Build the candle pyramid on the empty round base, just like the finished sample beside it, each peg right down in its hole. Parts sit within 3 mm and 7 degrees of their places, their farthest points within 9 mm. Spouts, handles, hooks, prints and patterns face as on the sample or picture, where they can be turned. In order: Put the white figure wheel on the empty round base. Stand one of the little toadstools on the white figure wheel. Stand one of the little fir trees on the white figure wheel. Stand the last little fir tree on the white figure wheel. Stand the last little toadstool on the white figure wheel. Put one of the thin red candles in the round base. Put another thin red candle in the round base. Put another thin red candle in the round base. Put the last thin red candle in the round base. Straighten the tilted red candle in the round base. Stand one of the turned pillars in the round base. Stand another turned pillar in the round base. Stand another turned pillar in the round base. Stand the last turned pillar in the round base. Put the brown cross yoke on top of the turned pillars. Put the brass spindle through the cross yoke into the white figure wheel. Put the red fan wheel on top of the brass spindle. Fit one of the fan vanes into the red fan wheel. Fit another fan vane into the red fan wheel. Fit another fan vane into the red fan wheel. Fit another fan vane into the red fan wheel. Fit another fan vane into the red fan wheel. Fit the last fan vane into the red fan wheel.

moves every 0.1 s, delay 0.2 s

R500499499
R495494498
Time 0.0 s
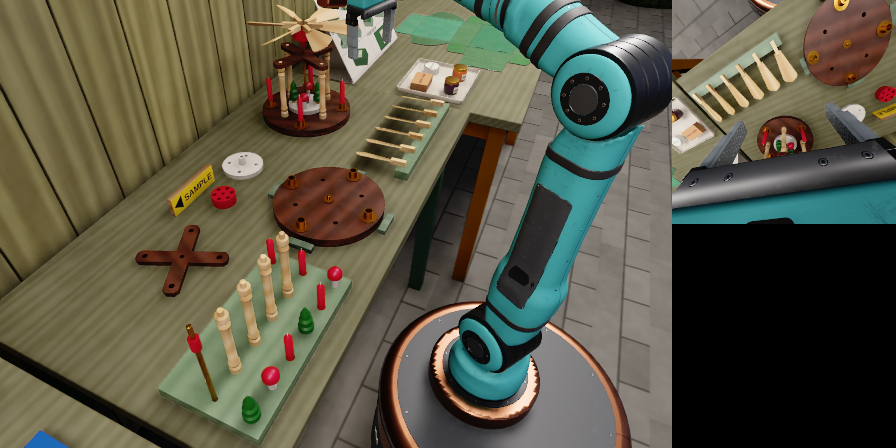C543 R519613514500600500434500425110

R487487497
R473488495
R457498492
R446511491
R440520490500499500460
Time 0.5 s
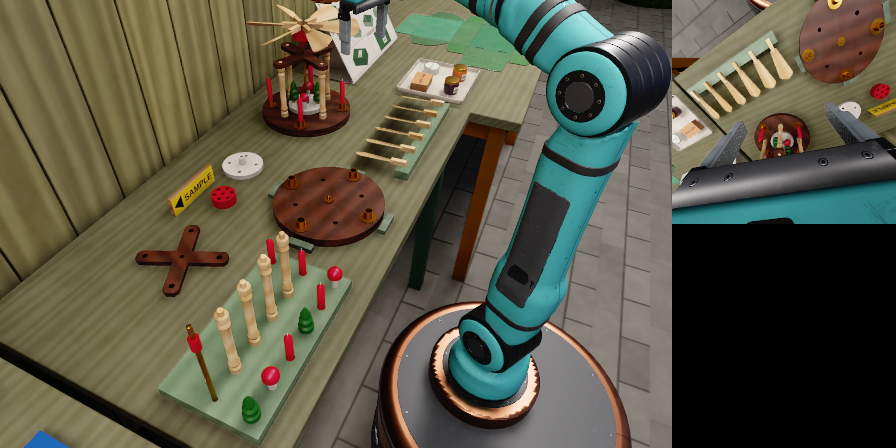C543 R511610513500600500433500425110

R440525490500499500460
R440527489500499501460
R441529489500500501460
R441529489
R441529490
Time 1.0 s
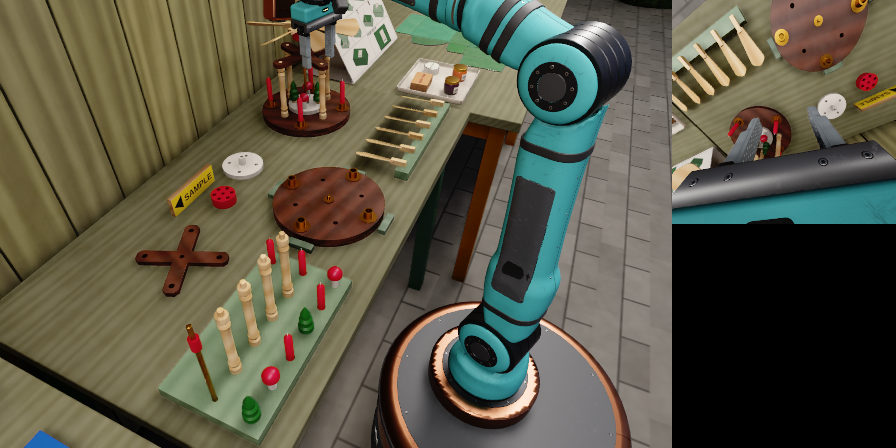C543 R485620509501600500434500425043

R441529490
R442530490
R444533491
R449539492500499501500
R454545492
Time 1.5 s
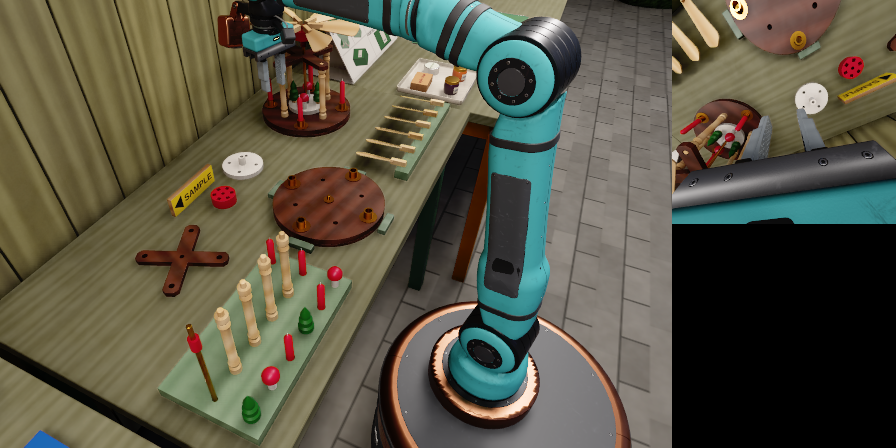C543 R459634505501600500434500425036

R461551493
R468555494
R476559496
R485561497
R492555499
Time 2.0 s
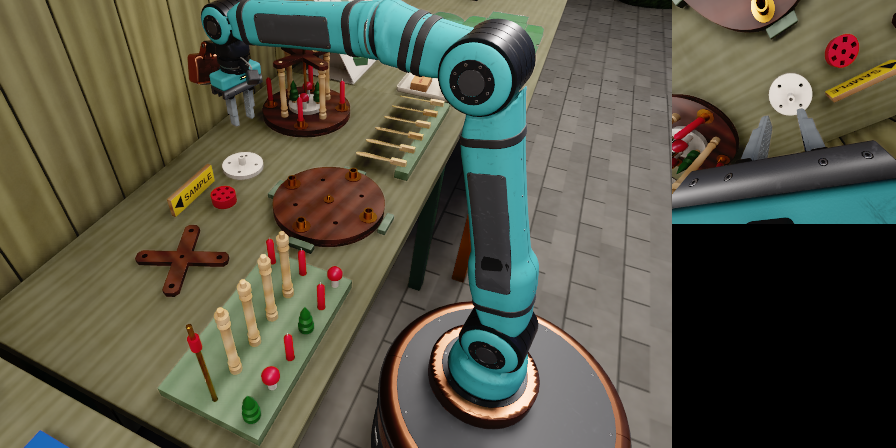C543 R441659502500600500435500424036

R497546499
R500530499
R501515499
hold
hold
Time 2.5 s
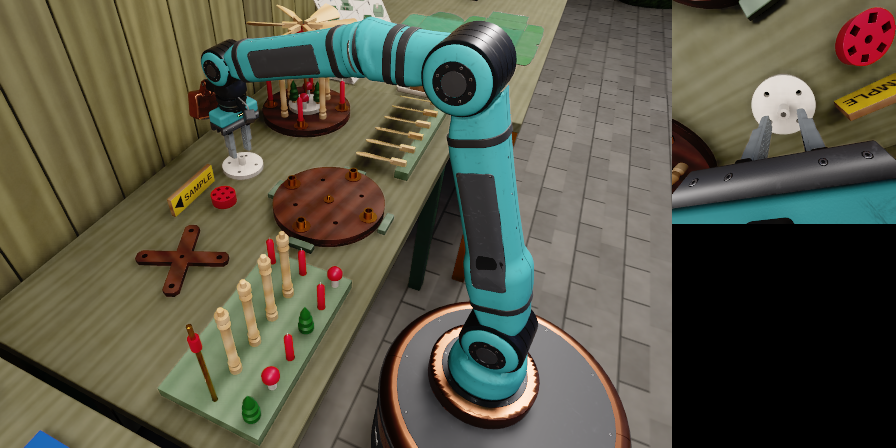C543 R439675502500600500435500424036

R501499500
hold
hold
R502498500
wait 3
R501500500
R501509500
R501518500
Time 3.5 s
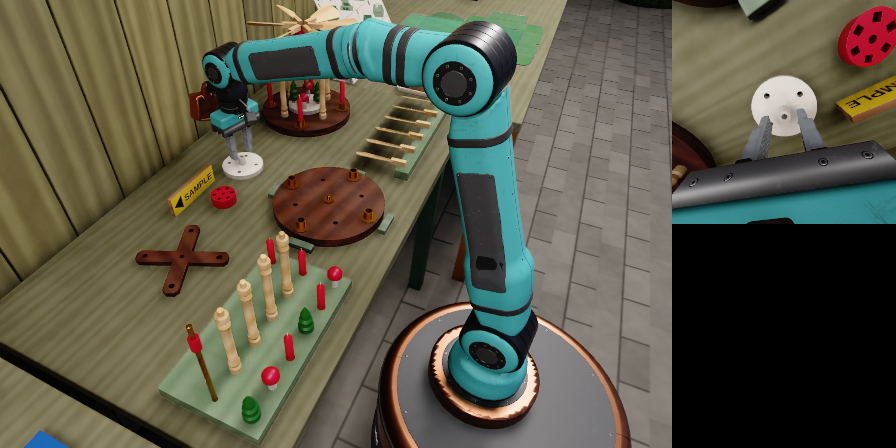C543 R440676502500600500435500424036

R501519500
R501512499
R501504499
hold
hold
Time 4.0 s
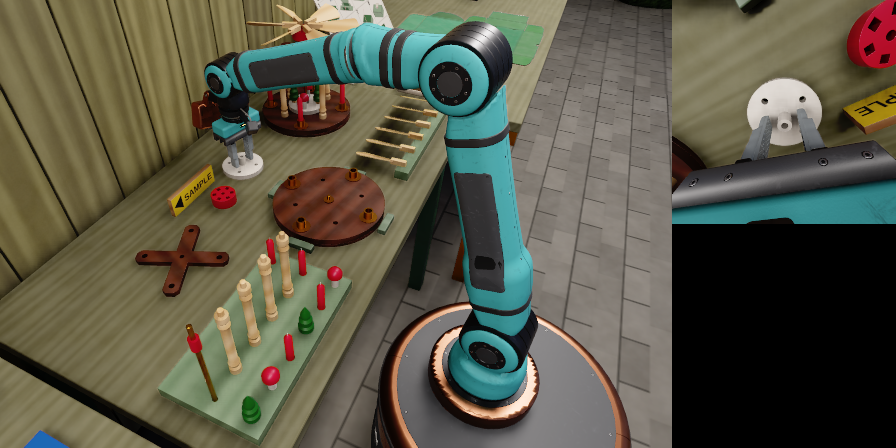C543 R440682502500600500435500424036

R500499500500500500471
hold
hold
hold
R501497500
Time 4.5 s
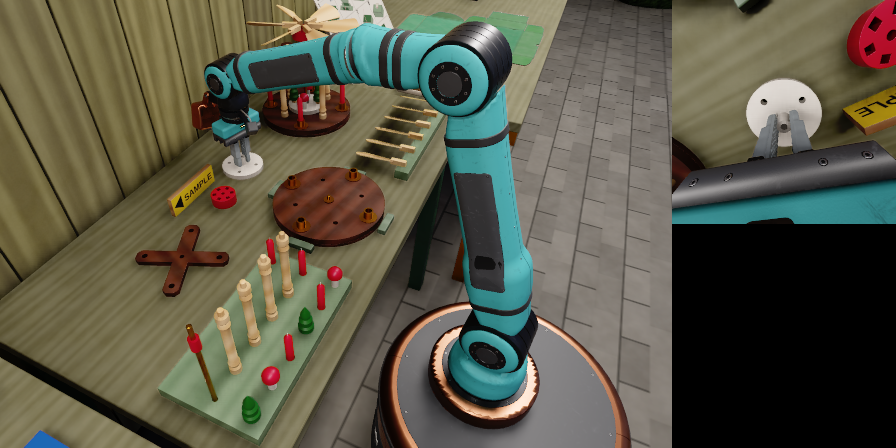C543 R440682502500600500435500424017

R501491500
R501485500
R501482500
R501483499
R501489499
hold
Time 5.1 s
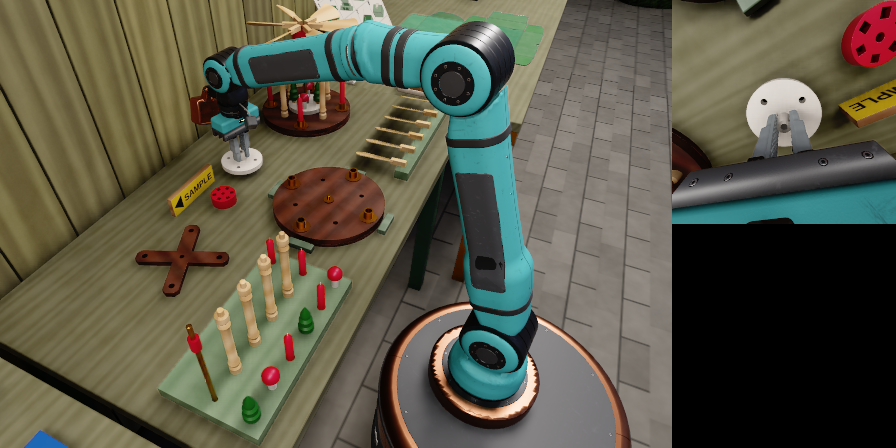C543 R440677502500600500435500424017

R501497500
hold
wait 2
R509487494500503500500
R519476487500507500500
R535470476500511500500
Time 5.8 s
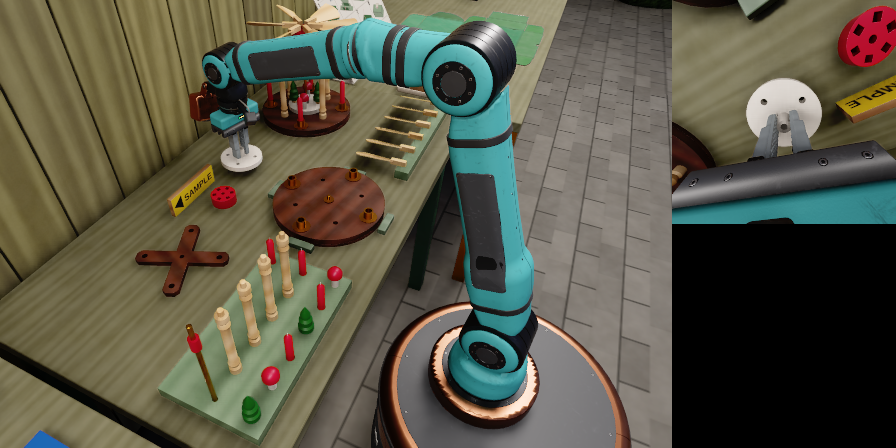C543 R440676502500600500435500424017

R547475468500513500500
R555484463500514500500
R558491460500513500500
R558495460500513500500
R558496460500512500500
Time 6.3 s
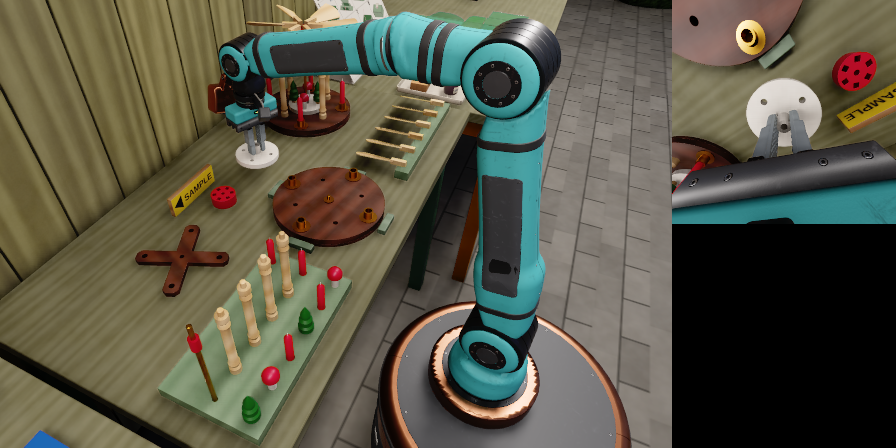C543 R456666490500600500423500437017

R558497460500512500500
R558498460500512500500
R557500461500512499500
R553503464499512499500
R541508472499510499500
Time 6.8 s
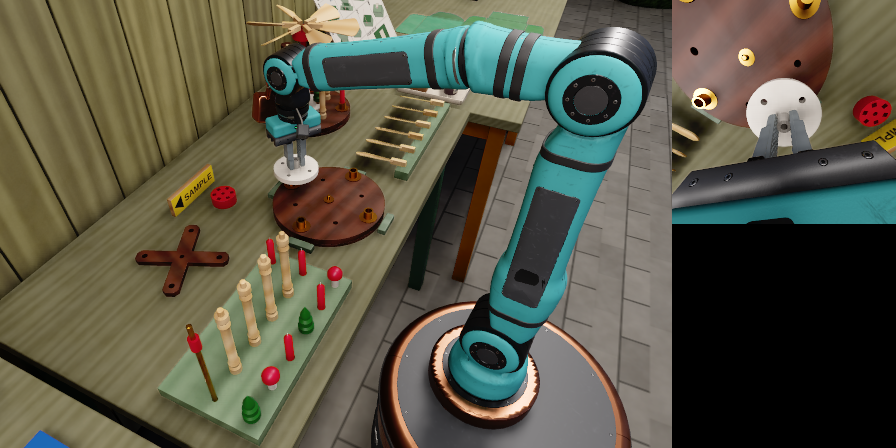C543 R481665473499600501412500452017

R528513480500508500500
R514511490
hold
R502500499
hold
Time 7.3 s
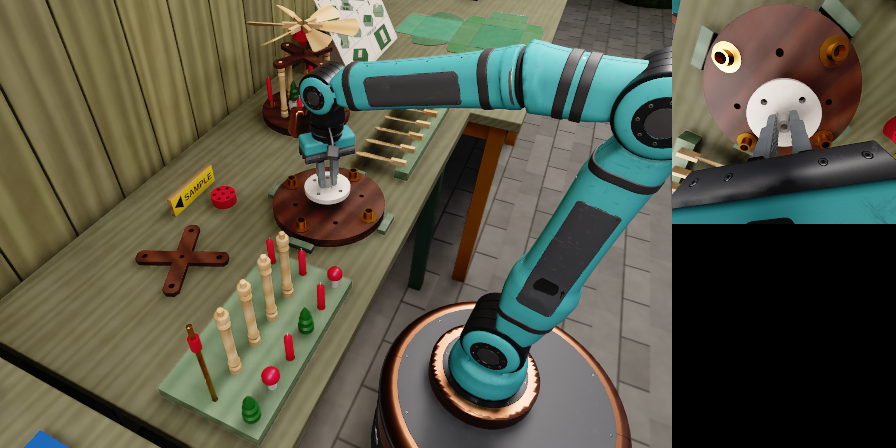C543 R495670463500600501407500463017

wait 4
R501502499
R501506499
R501508498
R500509499
R500510499
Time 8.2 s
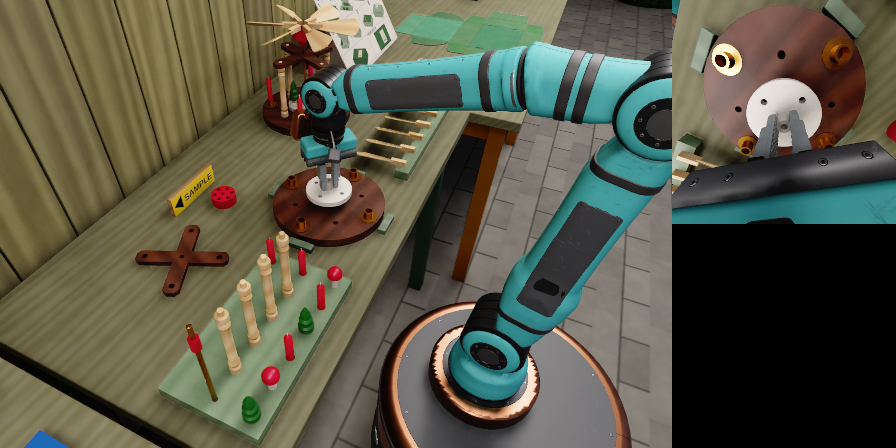C543 R496671463500600501407500463017

R501512500
R501509499
hold
hold
R501499499
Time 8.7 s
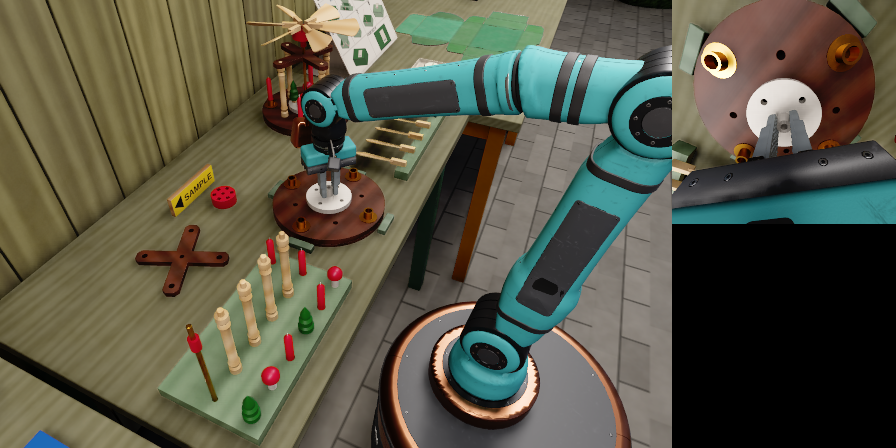C543 R495676463500600501407500463017

R501499500500500500510
hold
hold
R500498499
R500496499
R501485499
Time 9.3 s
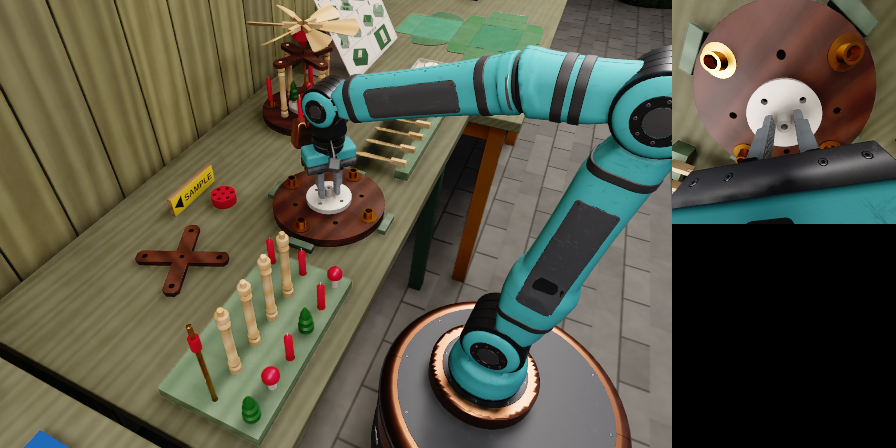C543 R495675463500600501407500463027

R501474498
R502470489500499500500
R502475477499497500500
R503482461499495500500
R504487447500494500500
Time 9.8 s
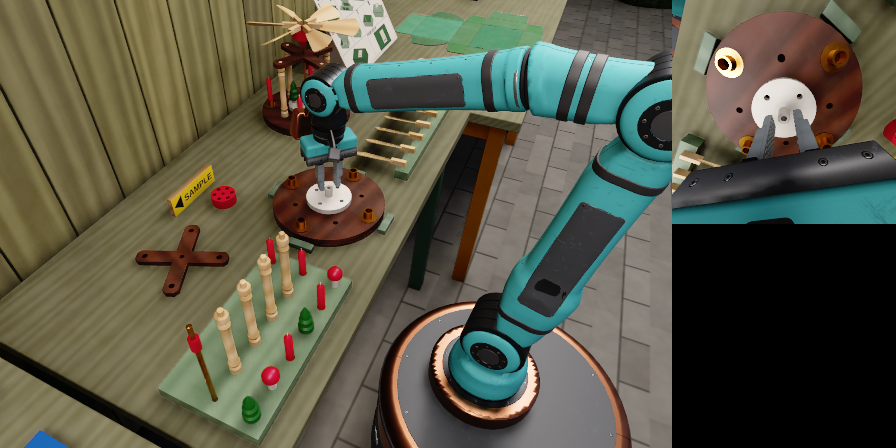C543 R496667460500600501407500462027

R505491438500494500500
R505494435500494500516
R505496435499494500500
R505496434499494500500
R505497434499494500500
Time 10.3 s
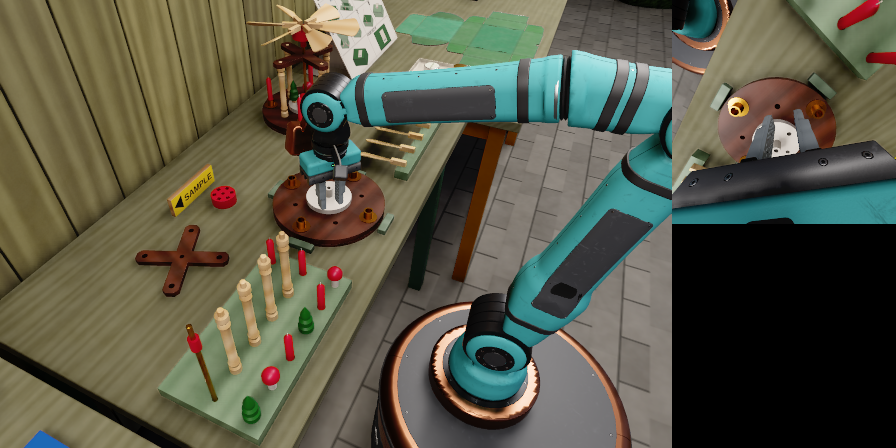C543 R497663435500600501411501454043

R505498434499494500500
R505500437499494500500
R504503442499494500500
R504508455499495500500
R502513469
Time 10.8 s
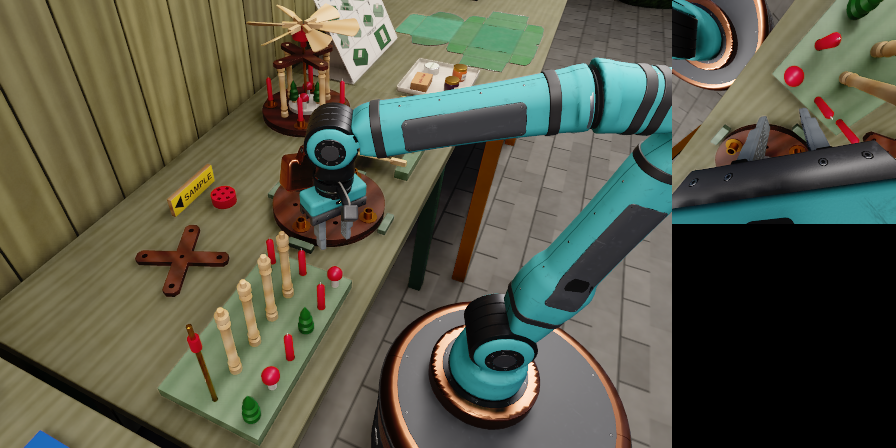C543 R499663407500600501416501446043

R501511483499498500500
hold
hold
hold
hold
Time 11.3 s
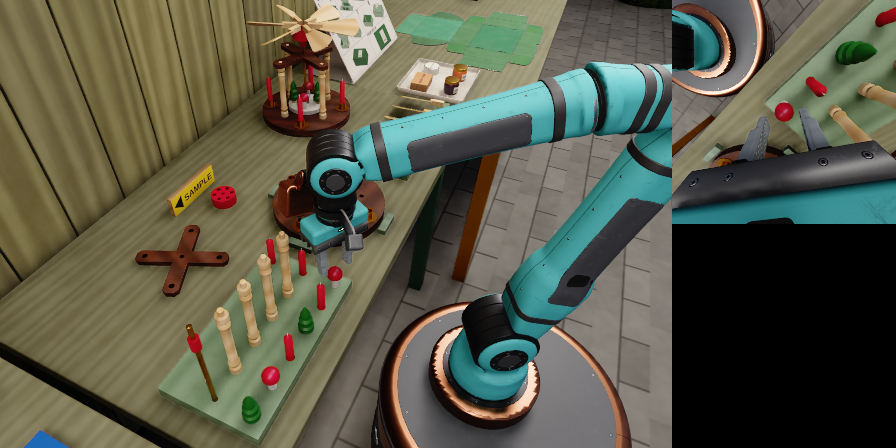C543 R499667399500600500418500443043

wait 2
R501508500
R501515500
R501518500
R501514499
R501509499
R501505499
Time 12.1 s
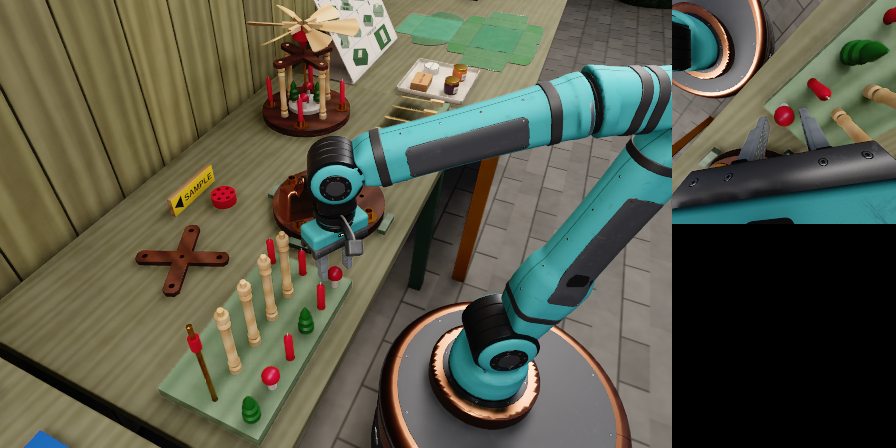C543 R499671400500600500418500443043

hold
hold
hold
R501499500500500501473
hold
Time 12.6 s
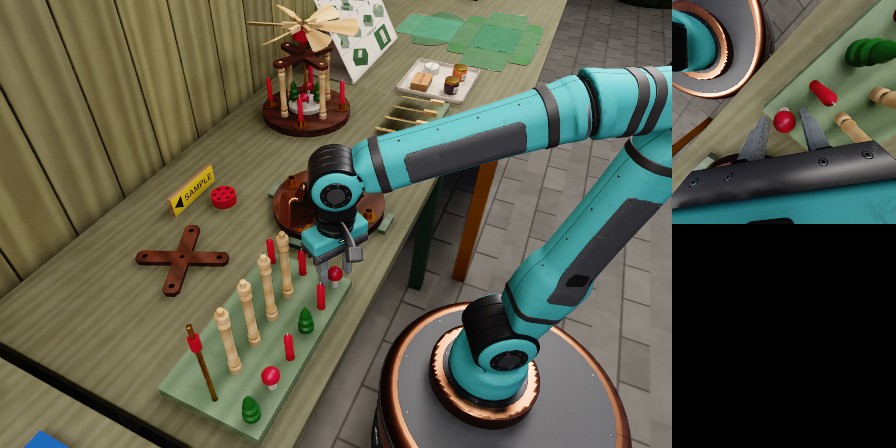C543 R499673399500600500418500443043

hold
hold
R501494499
R501484499
R501477499
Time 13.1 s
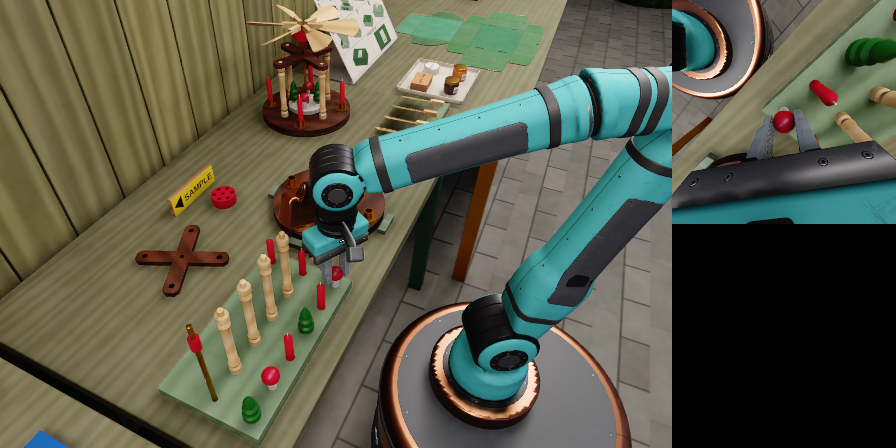C543 R499673399500600500418500443028

R501475500
R501481500
hold
hold
hold
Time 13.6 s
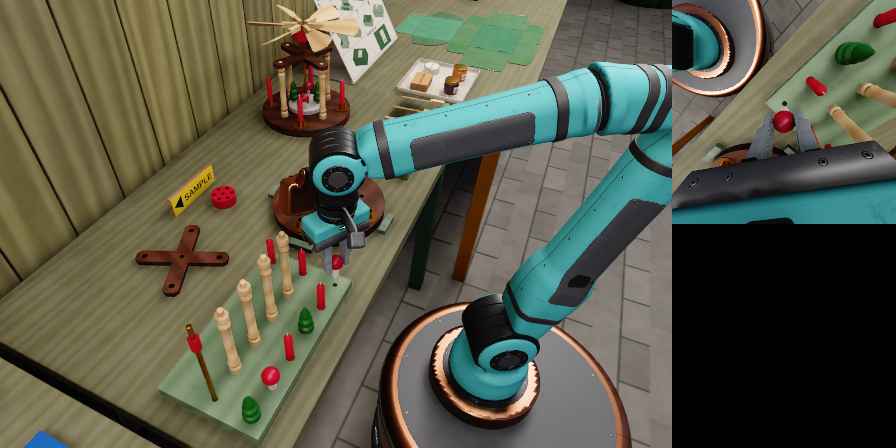C543 R499665400499600500418500443028

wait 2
R498493515500500499500
R495488532
R492487551
R490490560500500499500
R489494565500500499500
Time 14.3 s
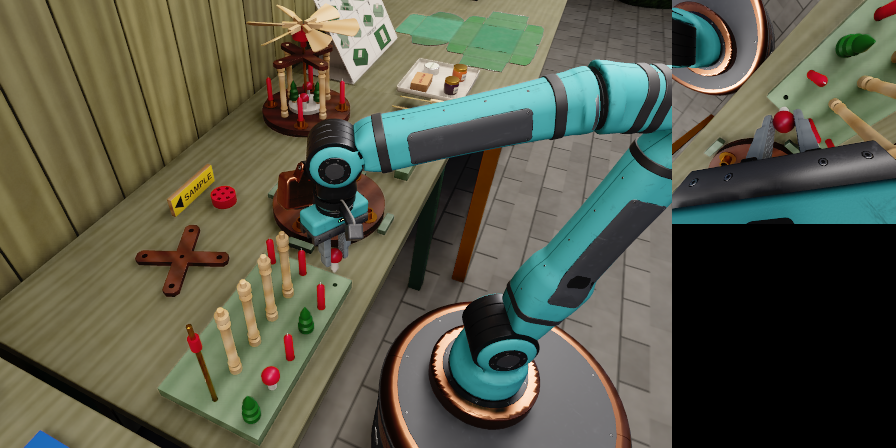C543 R498663406501600499418500443028

R489496567500500499500
R489497568
R490498568501500499500
R489498568501500499500
R489499567500500499500
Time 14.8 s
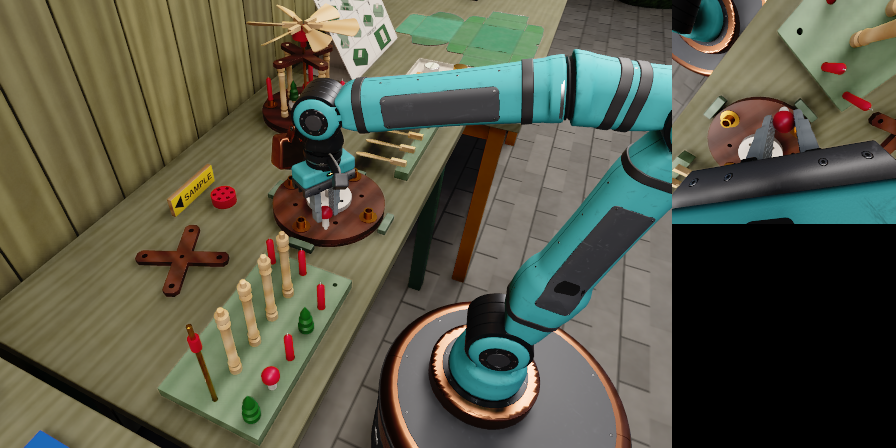C543 R493661434502600498418500443028

R489501566500500499500
R491504561
R493509548501500499500
R496513532
R498511516
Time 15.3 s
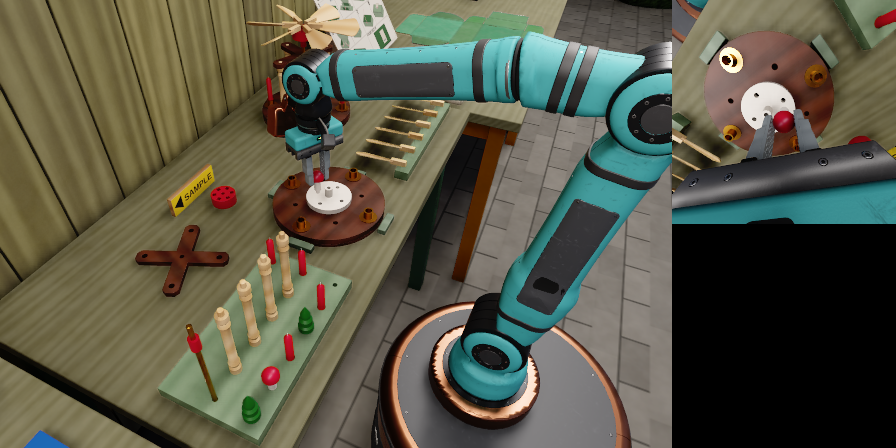C543 R489661462503600497418501443028

hold
R500500502500500500500
R501499500
hold
hold
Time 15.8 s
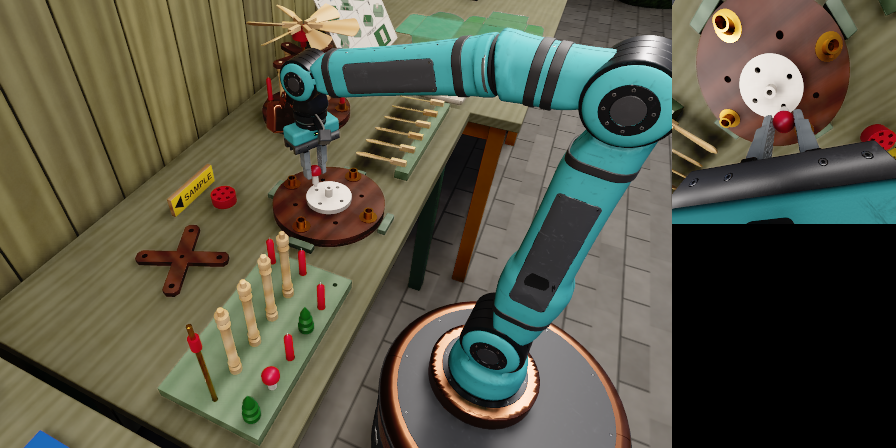C543 R488665468504600497418502443028

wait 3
R501502499
R502506499
R502509499
R501510500
R500512500
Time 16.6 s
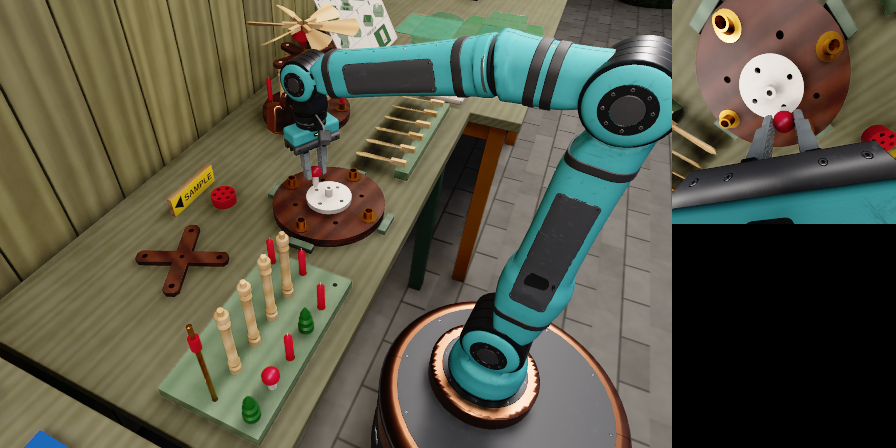C543 R488666468504600497418502443028

R500514499
R501511499
hold
hold
R501501499
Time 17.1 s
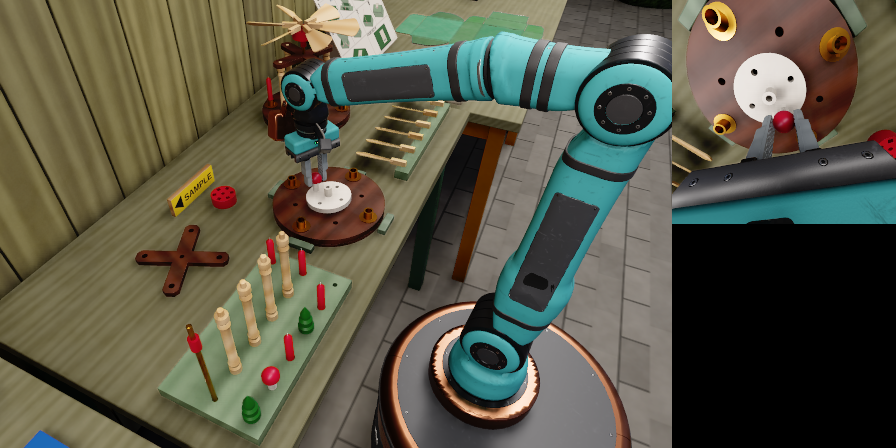C543 R488671468504600498418502443028

R501498499500500500510
R501497499
hold
hold
R501497500
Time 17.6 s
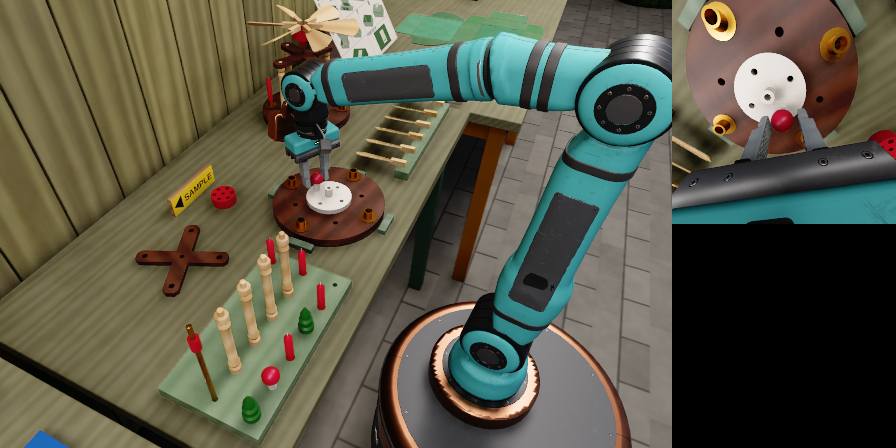C543 R488670468504600497418502443038

R501486500
R501474498
R502469491503498502500
R504472481505496504500
R508481465508493507500
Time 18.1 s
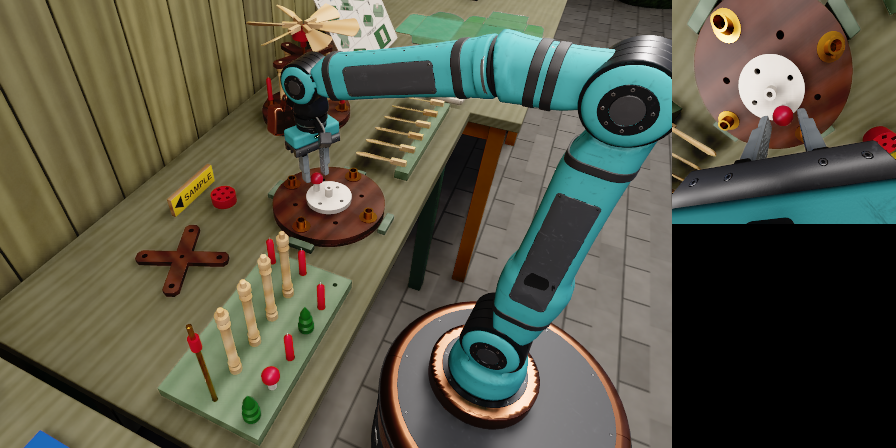C543 R488664467503600498418502443038

R511488452510491509500
R513493442512490510500
R514496439511490510500
R512497437511491511500
R510498437510491511500
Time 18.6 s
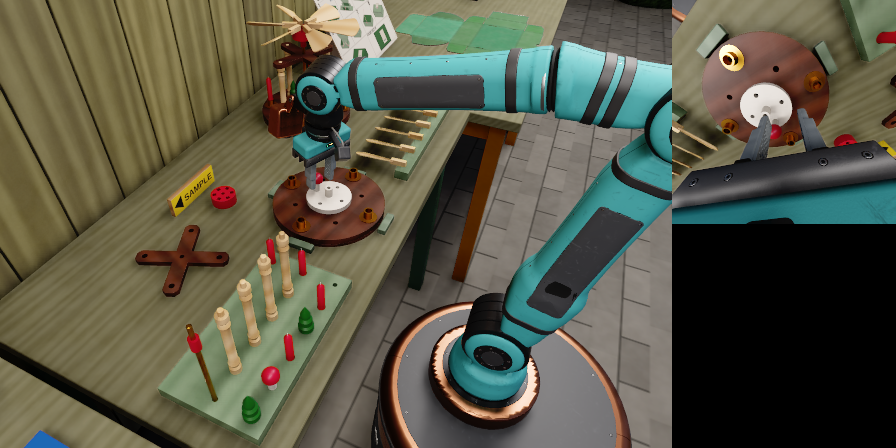C543 R493658445489598514426502432038

R506498439509491511500
R504498441508491511500
R501498444507491511500
R499498445507492510500
R497498446507492510500
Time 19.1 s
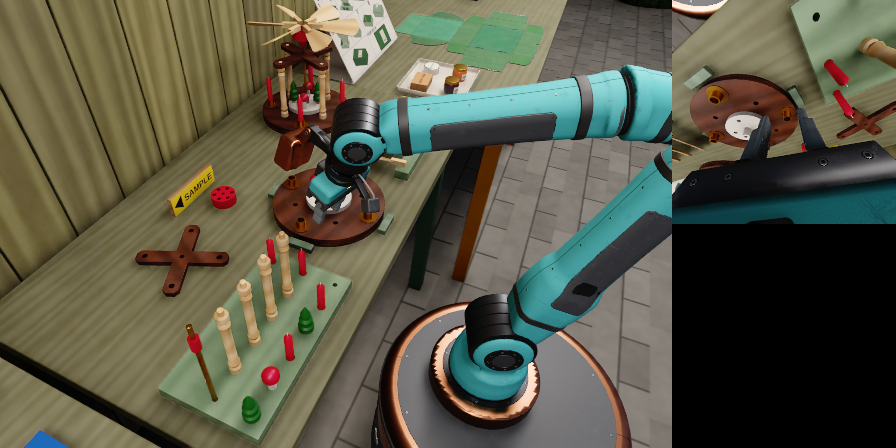C543 R494658421473593525435501424038

R494498446506492510500
R492498445506492510500
R491498443506491511500
R489498441506491511500
R487499440506491512500
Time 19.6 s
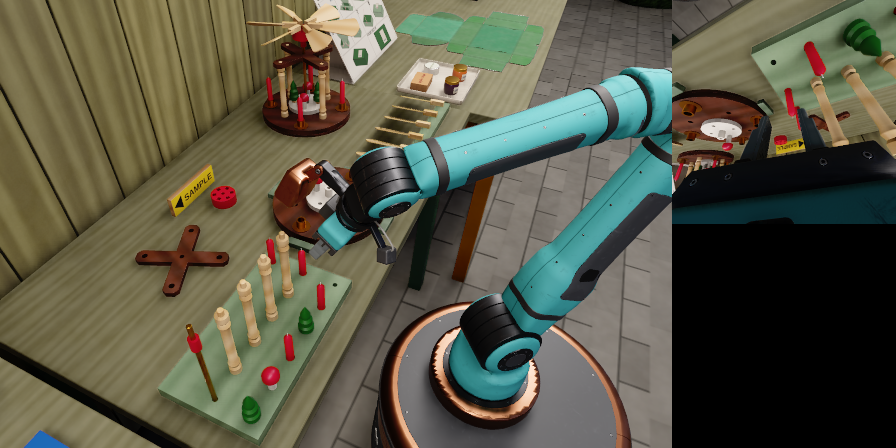C543 R492657396454583531445501416038

R486501441506491512500
R488506449505491511500
R492512463504493509500
R495513478503495506500
hold
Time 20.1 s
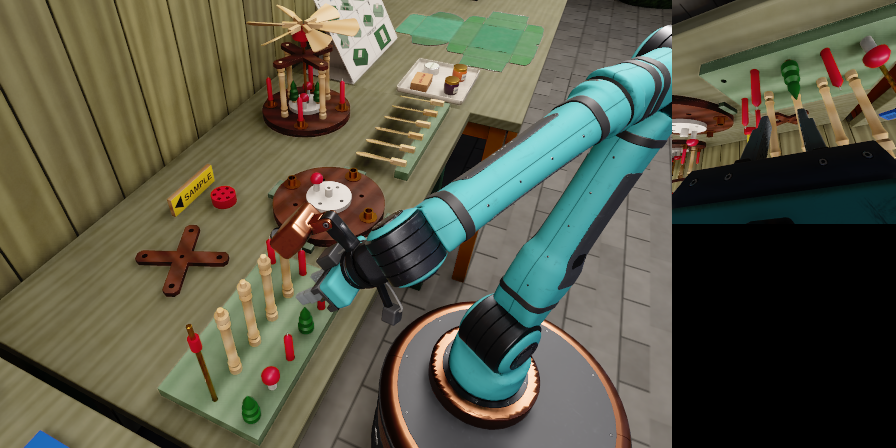C543 R487658376439573531455500411038

R500503496500499501500
hold
hold
R500501500
R500512500
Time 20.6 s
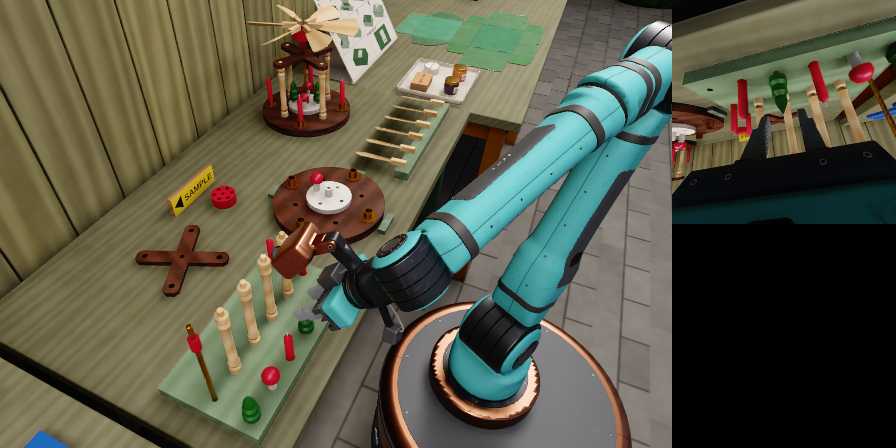C543 R487661373436571530457500410038

R500524500
R500530499
R500527499
R501518499
R501510500
